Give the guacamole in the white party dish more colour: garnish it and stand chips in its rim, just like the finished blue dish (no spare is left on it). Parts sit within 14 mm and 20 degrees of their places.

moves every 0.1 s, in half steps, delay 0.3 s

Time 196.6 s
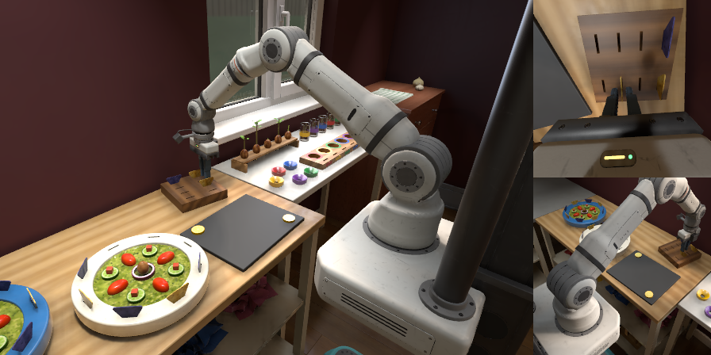C527 R451635512500600500435500576014e512525464

R500518500
R500510500
hold
hold
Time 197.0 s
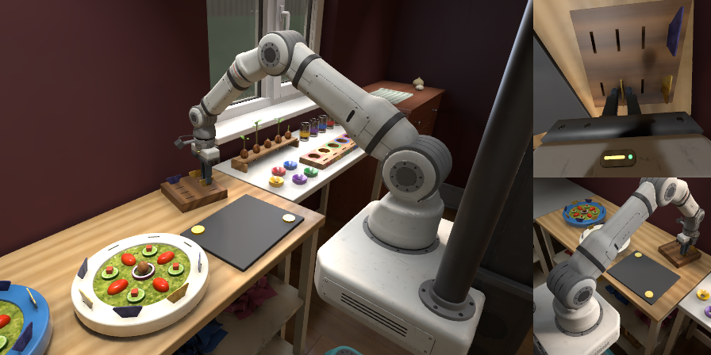C527 R452640513500600500436500577014e511527465

hold
R500500500500500500492
hold
hold
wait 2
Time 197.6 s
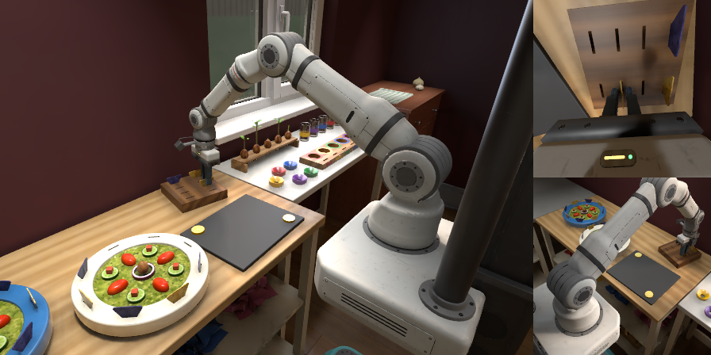C527 R452640513500600500436500577009e511528466

hold
R500492500
R500482500
R500464500
R500448500
R490444479
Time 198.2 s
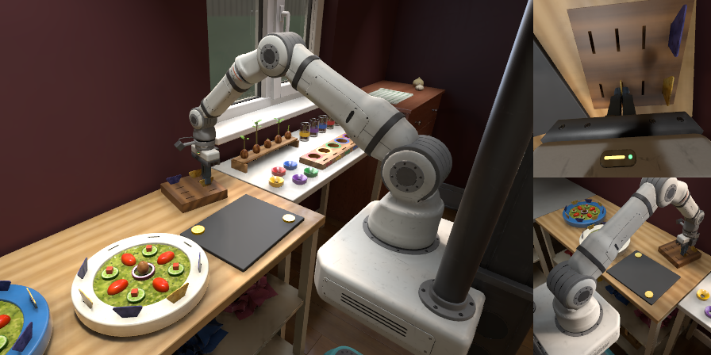C527 R452640513500600500436500577002e511527466

R472454442499496499500
R456470410499494499500
R451484396501492499500
R450492393500492500500
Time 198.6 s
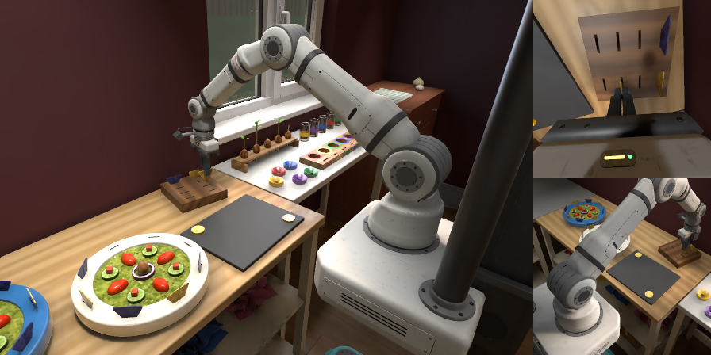C527 R450630510499600500436500577002e512520461

R449498392500492500500
R448500393500494500500
R449500395500494500500
R449498395499492501500
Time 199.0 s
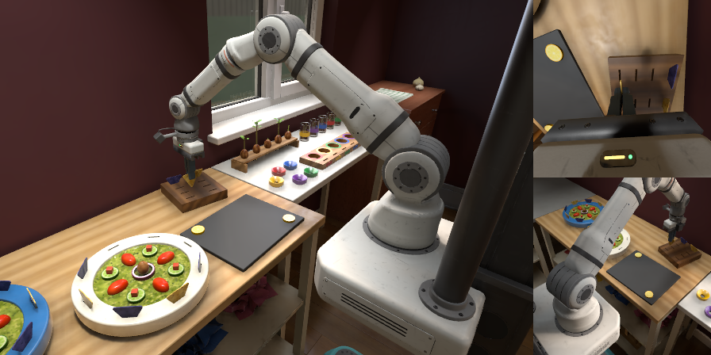C527 R441626491500600500432500574002e508518452

R449498395499492501500
R448500393500492500500
R450500393500494500500
R450500393499494499500
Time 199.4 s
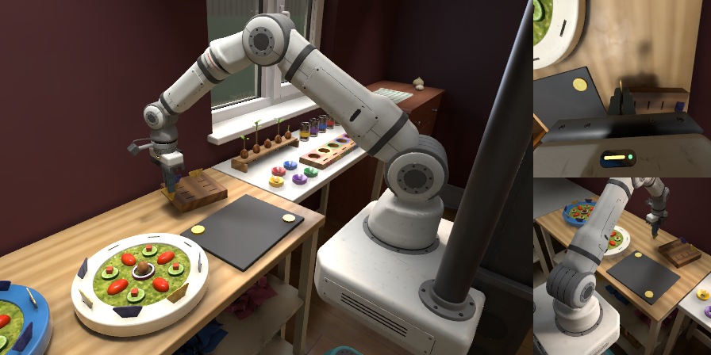C527 R429626467500600500428500570002e502518438

R449500395500492500500
R451502399499492501500
R455506406499494501500
R462506421500494500500
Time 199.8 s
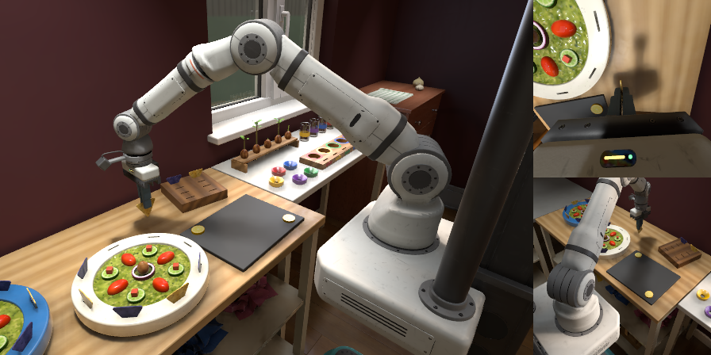C527 R418626444500600500425500566002e496522426

R471508438500496500500
R480508458
R488510478499498501500
R494508492
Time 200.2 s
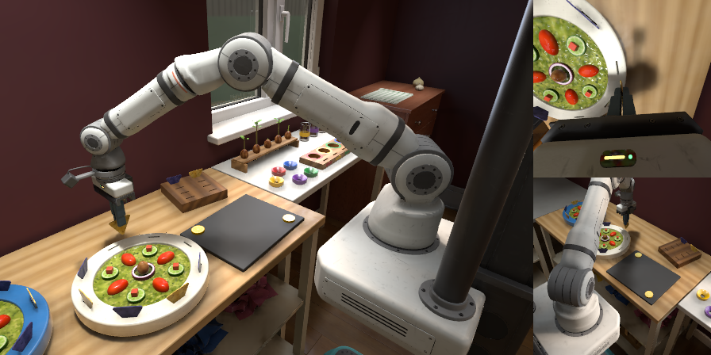C527 R409628426500600501422500562002e491527417

hold
R501500499
hold
hold
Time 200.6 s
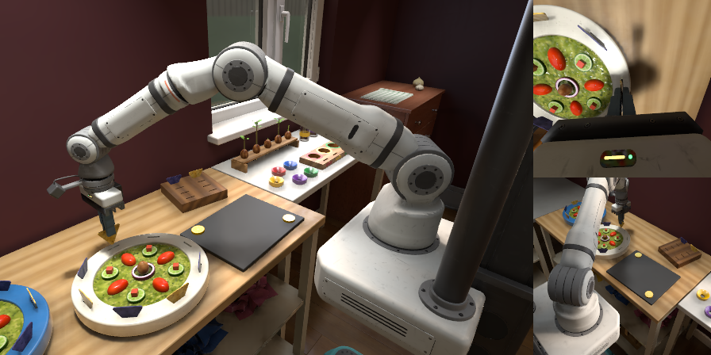C527 R407629421500600500421500562002e490530416

R501504501
R501508504
R503508503
R501508501
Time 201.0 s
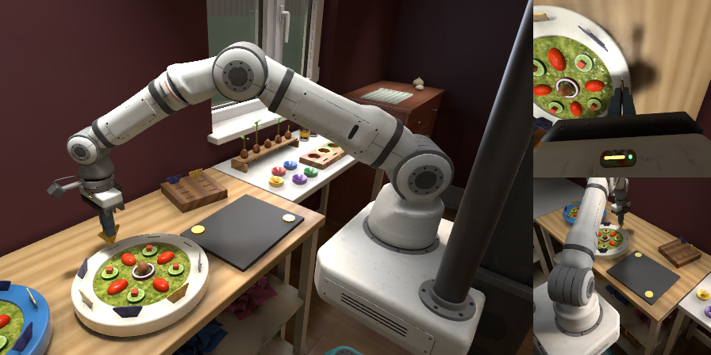C527 R407629421500600500421500562002e490529416

R500508500
R500510500
R500506500
hold
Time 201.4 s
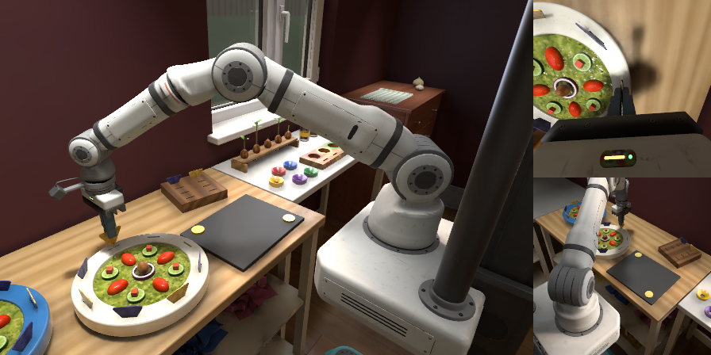C527 R408631422500600500421500562002e490530416

hold
R500506500
R500512500
R500516500
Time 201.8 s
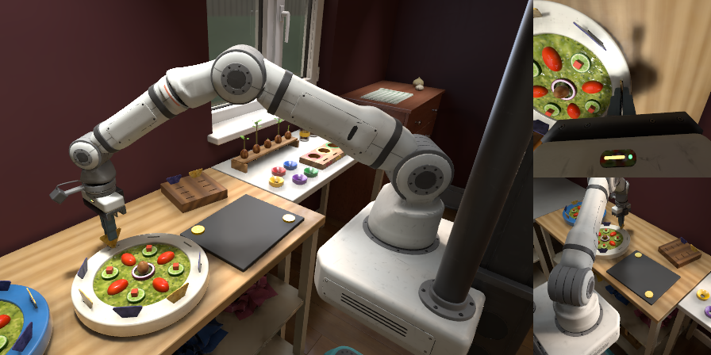C527 R407632422500600500421500562002e490531416

R500518500
R500516500
R500512500
hold
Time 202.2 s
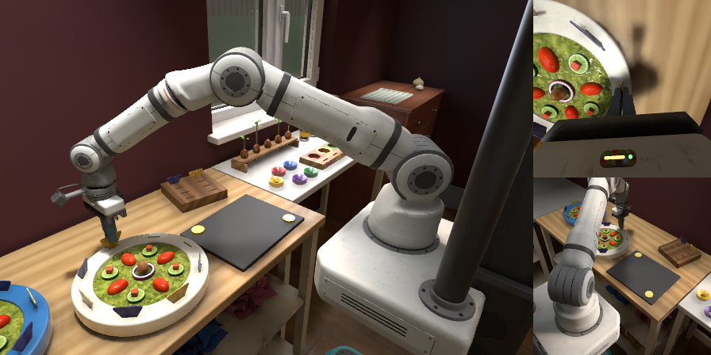C527 R407635422500600500421500562002e489532416

hold
hold
hold
R500500500500500500512
